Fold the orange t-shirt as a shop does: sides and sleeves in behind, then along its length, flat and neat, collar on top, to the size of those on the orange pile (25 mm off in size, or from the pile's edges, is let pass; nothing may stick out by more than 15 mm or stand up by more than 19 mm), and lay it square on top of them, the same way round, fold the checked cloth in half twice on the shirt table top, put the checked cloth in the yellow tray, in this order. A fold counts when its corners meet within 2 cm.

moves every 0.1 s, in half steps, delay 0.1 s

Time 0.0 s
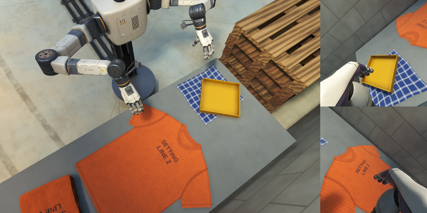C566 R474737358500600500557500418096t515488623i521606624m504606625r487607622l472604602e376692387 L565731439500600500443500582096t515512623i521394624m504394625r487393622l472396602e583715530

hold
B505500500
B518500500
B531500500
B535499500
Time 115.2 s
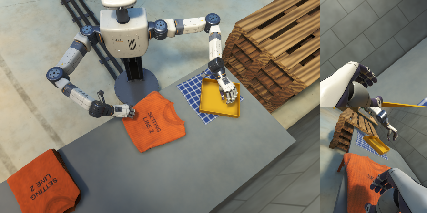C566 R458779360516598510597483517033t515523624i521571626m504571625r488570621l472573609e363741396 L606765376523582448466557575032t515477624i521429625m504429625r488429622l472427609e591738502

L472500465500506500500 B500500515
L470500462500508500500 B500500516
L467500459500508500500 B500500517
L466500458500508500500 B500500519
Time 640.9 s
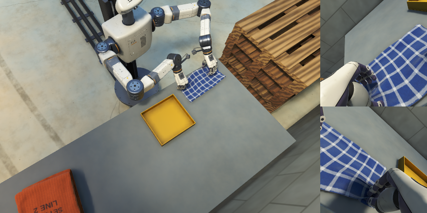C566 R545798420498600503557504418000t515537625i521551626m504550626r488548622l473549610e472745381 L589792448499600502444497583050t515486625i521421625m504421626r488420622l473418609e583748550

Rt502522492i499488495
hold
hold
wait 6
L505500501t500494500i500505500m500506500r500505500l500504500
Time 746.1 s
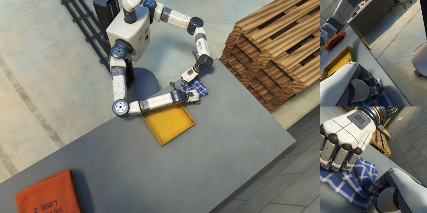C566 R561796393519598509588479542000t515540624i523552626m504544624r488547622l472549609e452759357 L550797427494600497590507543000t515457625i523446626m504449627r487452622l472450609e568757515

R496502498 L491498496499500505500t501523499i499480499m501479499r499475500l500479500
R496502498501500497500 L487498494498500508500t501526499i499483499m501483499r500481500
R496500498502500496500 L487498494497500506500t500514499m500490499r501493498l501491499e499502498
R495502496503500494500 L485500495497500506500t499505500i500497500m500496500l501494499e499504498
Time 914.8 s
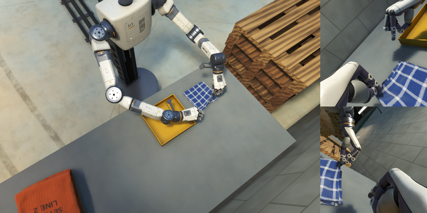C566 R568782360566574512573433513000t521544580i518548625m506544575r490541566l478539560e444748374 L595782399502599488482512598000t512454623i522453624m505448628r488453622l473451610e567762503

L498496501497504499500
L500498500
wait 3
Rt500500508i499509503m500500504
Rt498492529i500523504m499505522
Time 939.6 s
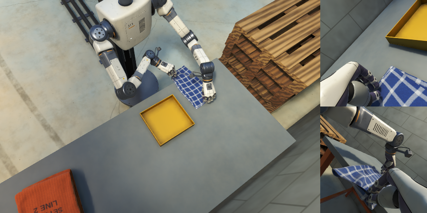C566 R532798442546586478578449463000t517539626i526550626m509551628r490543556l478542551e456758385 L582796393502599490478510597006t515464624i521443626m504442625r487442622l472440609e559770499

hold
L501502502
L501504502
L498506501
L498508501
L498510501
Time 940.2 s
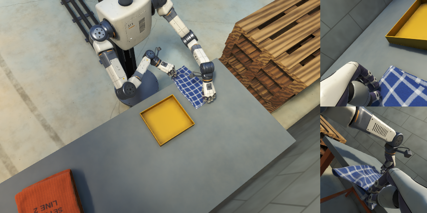C566 R532798442546586478578449463000t517539626i526550626m509551628r490543556l478542551e456758385 L582797393502599490478510597006t515464624i521443626m504442625r487442622l472440609e559770499

L499508503
L499506503
L500504500
L500504500
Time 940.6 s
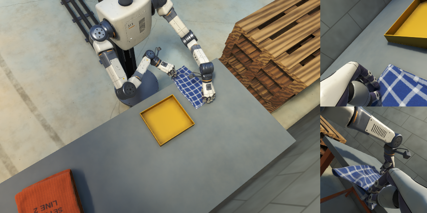C566 R532798442546586478578449463000t517539626i526550626m509551628r490543556l478542551e456758385 L582799393502599490478510597006t515464624i521443626m504442625r487442622l472440609e559771500

L500504500
L500504500
L500504500
L500500500
hold
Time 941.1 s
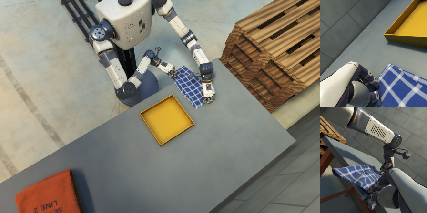C566 R532798442546586478578449463000t517539626i526550626m509551628r490543556l478542551e456758385 L582799393502599490478510597006t515463624i521443626m504442625r487442622l472440609e558771500

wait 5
Rt501525491i496492497m497489493r500500501 L500502500
Rt499508497i499503500m498502497r500498503l500499501 L500504500
Rt499491498i499515500m499514498r500498505l500499505 Lt500501500
Rt499486498i499515500m498517498r500498508l501498507
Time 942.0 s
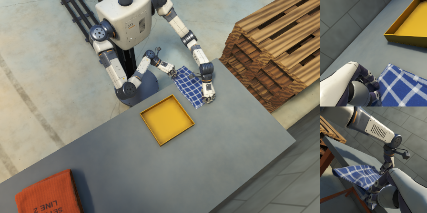C566 R532798442546586478578449463000t516539626i525551626m509552627r490542557l478542551e456758385 L582799393502599490478510597006t515463624i521443626m504442625r487442622l472440609e558771500

Rt499482498i500518498m498518499r500499507 L501504497
R501500497t499489499i499511499m498508500 L502504496
R502500496t500496500i499505500m499502500r500500502l500500502 L505504492
R504502495 L506504490
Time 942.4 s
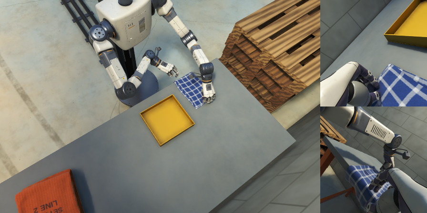C566 R532798442546586478578449463030t515524624i524569625m506571625r490540565l479540558e456758385 L582799393502599490478510597006t515464624i521443626m504442625r487442622l472440609e558771500

R504502495i500499500 L507504489
R503502494 L509504488
R503500494 L510504485
R506502494 L511504484
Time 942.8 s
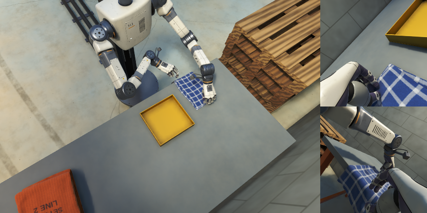C566 R532798441546586478578449464030t515524624i524569625m506570625r490540566l478540559e456757385 L583799391502599490478510597006t515464624i521443626m504442625r487442622l472440609e558770498

R506502494 L510504485
R504502495 L510504485
R502500496 L510504485
R502500496 L510504485t500499501
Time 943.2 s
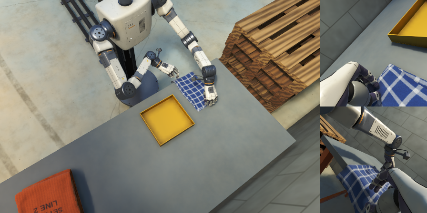C566 R533799440546586478578449463030t515524624i524569625m506570625r490540566l478540559e456757385 L585799388502599490478510597006t515464624i521443626m504442625r487442622l472440609e558768494

L511504487
L511504487
L510506485t499500500
L510506485
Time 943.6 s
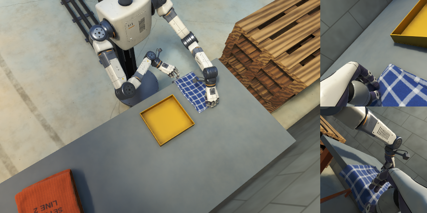C566 R533799439546586478578449464030t515524624i524569625m506570625r490540566l478540559e455757384 L587799386502599490478510597005t515463625i521443626m504442625r487442622l472440609e559766491

L510506485
L511506487t500501499
L509504488
L507504489
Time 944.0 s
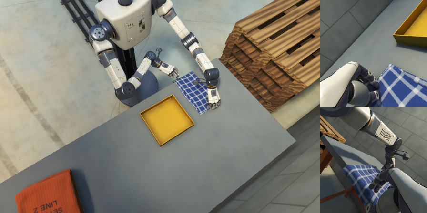C566 R533799439546586478578449463030t515524624i524569625m506570625r490540566l478540559e455757384 L589799383502599490478510597005t515463625i521443626m504442625r487442622l472440609e558764488

L506504490
L505504492
hold
hold
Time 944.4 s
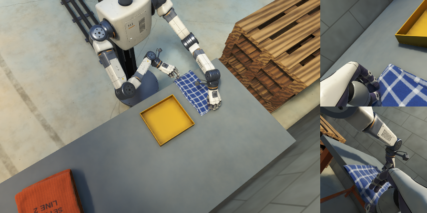C566 R533799439546586478578449463030t515524624i524569625m506570625r490540566l478540559e455757384 L590799381502599490478510597006t515464624i521443626m504442625r487442622l472440609e558763486

hold
R500492500 L500500500
R500484500 L500494500
R502474496 L498486501500504500500t500500501
R506468490e505478488 L496480500500508500500
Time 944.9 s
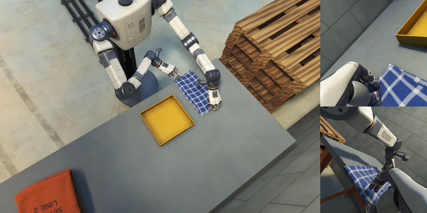C566 R533797439546586478578449464030t515524624i524569625m506570625r490540566l478540559e456756384 L590799381502599490478510597006t515464624i521443626m504442625r487442622l472440609e558763486

R511466475500502500500e500472481 L490480499500514500500
R519474461e492472479 L485486497500520500500
R524484454500502500500e488474479 L482490497500526500500
R525490452500502500500e488474479 L482492497498528501500
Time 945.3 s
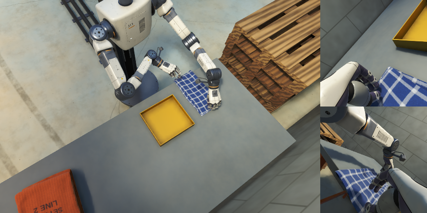C566 R535791435546586478578449463030t515524624i524569625m506570625r490540566l478540559e455752381 L588796380502599490487510599006t515464625i521443626m504442625r487442622l472440609e559761486

R525492452501502502500 L481494500498526501500
R525492452501502502500 L481496500500526500500
R526496450502504499500 L482496497500526500500
R528498449502504499500e490480487 L481498495501526502500
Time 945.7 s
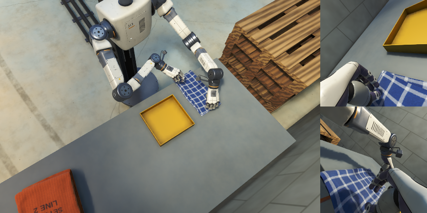C566 R541789425544587477578450462030t515524624i524569625m506570625r490540566l478540559e453747377 L584794380500599489506511599006t515464625i521443626m504442625r487442622l472440609e560760484

R528500446500504500500e492478486 L484500496501524502500
R528502446500504500500e493482488 L486500496500524500500
R527504447501504502500e492488491 L486502496500522500500
R527504447501504502500e494490494 L488502495500522500500
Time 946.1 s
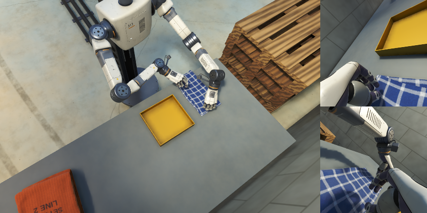C566 R547789414544587477576450459030t515524624i524569625m506570625r490540566l478540559e451743375 L581794379497599490524510597006t515464625i521443626m504442625r487442622l472440609e560757481

R528508446e498490497 L490504494500520500500
R528512449500504500500e501492497 L490508494500520500500
R524516458 L492510495500516500500
R518520468500502500500 L495512499500512500500
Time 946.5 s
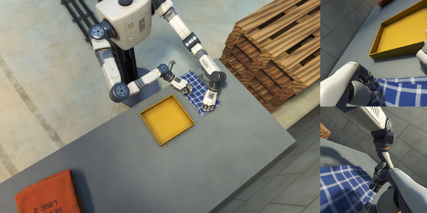C566 R552791403542587476576451457030t515524624i524569625m506570625r490540566l478540559e450741374 L578795378496599490538511592006t515464625i521443626m504442625r487442622l472440609e559754478

R511520479 L496514500
R507516489 L497514499
R502510496
hold
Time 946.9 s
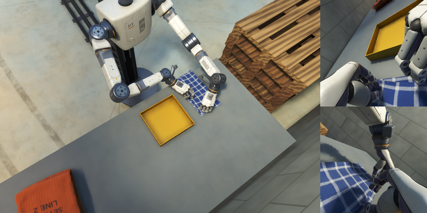C566 R555795398542587476576451456030t515524624i524569625m506570625r490540566l478540559e450743374 L578797378496599490543511590006t515464625i521443626m504442625r487442622l472440609e558754476

R500502500
hold
hold
R500502500
R501504502 L500502500
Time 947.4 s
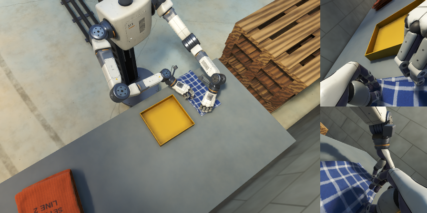C566 R555795398542587476576451456030t515524624i524569625m506570625r490540566l478540559e450743374 L578798378496599490543511590006t515464625i521443626m504442625r487442622l472440609e558754476

R501506502 L500504500
R501506502 L500504500
R500506500 L500504500
R500504500
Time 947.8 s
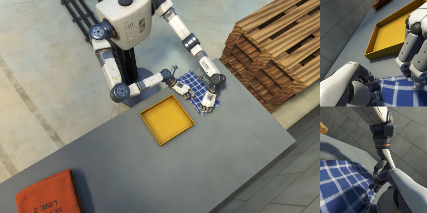C566 R556796399542587476576451456030t515524624i524569625m506570625r490540566l478540559e451744375 L578798378496599490543511590006t515464625i521443626m504442625r487442622l472440609e558754476

R500504500 L500502500
hold
R502504499
hold
R500504500
R500504500
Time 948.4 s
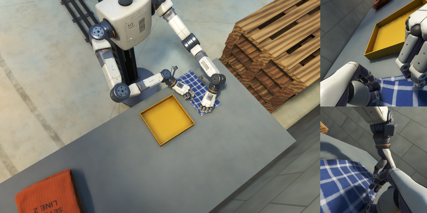C566 R556797399542587476576451456028t515526624i524569625m506570625r490540566l478540559e451744375 L578799378496599490543511590006t515464625i521443626m504442625r487442622l472440609e558754476

R500506500
Rt500497500
R500500500
hold
Rt499496501
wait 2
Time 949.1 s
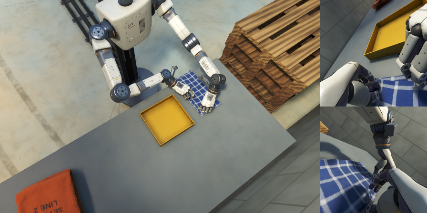C566 R556797399542587476576451456029t515525624i524569625m506570625r490540566l478540559e451744375 L578799378496599490543511590006t515464625i521443626m504442625r487442622l472440609e558754476

hold
R500504500t500496501 L500502500
hold
L500504500
R501506497
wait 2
Rt500495501 L501502497
L502502496
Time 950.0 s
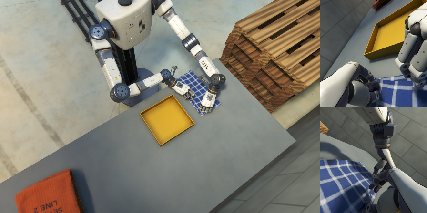C566 R556797399542587476576451456029t515525624i524569625m506570625r490540566l478540559e450744375 L577799378496599490543511590006t515464625i521443626m504442625r487442622l472440609e557754476

hold
L504502495t500500499
R500506500t500494500 L504502495
L505502492
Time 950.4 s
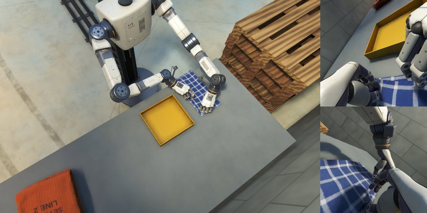C566 R556797399542587476576451456029t515525625i524569625m506570625r490540566l478540559e450744375 L578799378496599490543510590006t515464625i521443626m504442625r487442622l472440609e557753475

L503500494
L503500494
L504500495
Rt500494501 L504500495
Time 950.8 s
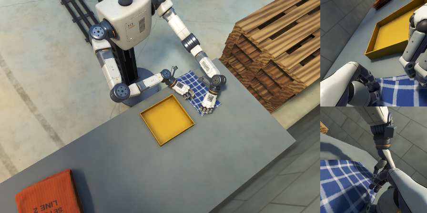C566 R556797399542587475575451456029t515525624i524569625m506570625r490540566l478540559e450745375 L579799376495599491543510590006t515464624i521443626m504442625r487442622l472440609e557752473

hold
Rt500493501 L502502496
Lt500500501
hold
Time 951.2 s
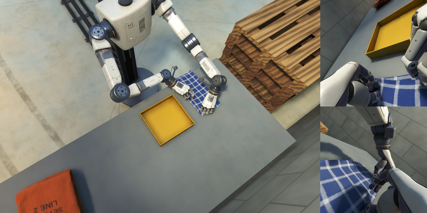C566 R556797399542587475575451456029t515525624i524569625m506570625r490540566l478540559e450745375 L579799376495599491543511590006t515464624i521443626m504442625r487442622l472440609e557751472

hold
Rt499493502
Lt499500500
hold
hold
Rt500492501
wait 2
Rt500492500
L502504496t499500499
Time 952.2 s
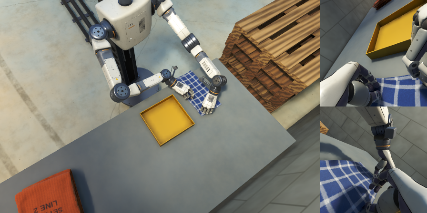C566 R556797399542587475575451456029t515525625i524569625m506570625r490540566l478540559e450744375 L579799376496599490543510590006t515464625i521443626m504442625r487442622l472440609e557750472

L504504495
Rt500492501 L503502494
L503502494
hold
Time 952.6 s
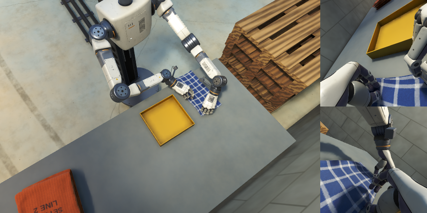C566 R556797399542587475575451456029t515524624i524569625m506570625r490540566l478540559e450744375 L580799375496599491543510590006t515463624i521443626m504442625r487442622l472440609e556749471

L502502496
hold
hold
Lt499501501
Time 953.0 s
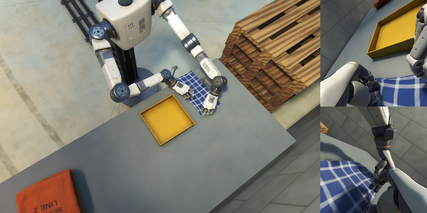C566 R556797399542587475575451456030t515524624i524569625m506570625r490540566l478540559e450744375 L580799374496599490543511590006t515464624i521443626m504442625r487442622l472440609e556748470

L502502499
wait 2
L502498499
L502494499
L500488500
L499484503
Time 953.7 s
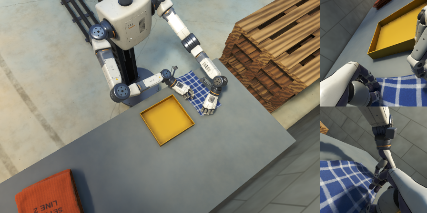C566 R556797399542587475575451456030t515524624i524569625m506570625r490540566l478540559e450744375 L580798374496599491543510590006t514464625i521443626m504442625r487442622l472440609e556748470

L499490503t501500500
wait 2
L499500498
R500506500
R500502500t500501500i500499500m500499500 L501496502t500511500i500489500m500489500r500489500l500489500
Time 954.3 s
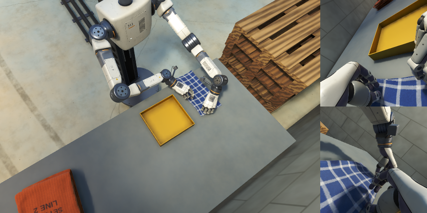C566 R556797399542587475575451456030t515524624i524569625m506570625r490540566l478540559e450744375 L580796375496599490543510590006t515464625i521443626m504442625r487442622l472440609e557749471

R499496498t500506499i500497500m500497499r500501499l500500499 L501488506
R497486502t500502500i500499500m500499500r500500501l500499500 L501478518498498501500r500491499l500492500
R494476506t500499500 L502472531497496502500l500497500
R490476515t500498500r500500501 L502474550495494503500r500499500
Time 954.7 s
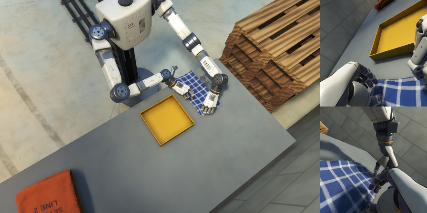C566 R555796399542587476576451456024t515528624i524567625m506568625r490540565l478539559e450744375 L580794376496599490542511590026t515474625i521433626m504432625r487432622l472430609e558750473

R486480524499498498500i500501500 L502478566490490503500
R482486529 L501484576489488504500
R480492533499498498500e500500500 L499488582487486505500
R479494536498498497500 L498492583487486505500
